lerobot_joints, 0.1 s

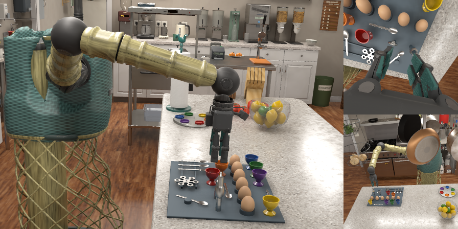R joints 143 58 22 85 -62 -76 0, 732 -634 181, -2 1 -100, 12 -99 -1, 46. Torso joints 687. Base. Camera 750 -1898 665, -13 95 -28, 99 15 4
{"j1.pos": 143.4, "j2.pos": 58.4, "j3.pos": 21.7, "j4.pos": 84.7, "j5.pos": -61.9, "j6.pos": -75.7, "j7.pos": -0.4, "grip.pos": 41, "t1.pos": 686.7, "forward.pos": 0.0, "left.pos": 0.0, "turn_left.pos": 0.0}

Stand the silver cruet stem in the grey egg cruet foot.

{"j1.pos": 140.5, "j2.pos": 58.7, "j3.pos": 22.0, "j4.pos": 80.4, "j5.pos": -62.1, "j6.pos": -74.6, "j7.pos": -4.4, "grip.pos": 41, "t1.pos": 686.6, "forward.pos": -0.1, "left.pos": 0.0, "turn_left.pos": 0.0}
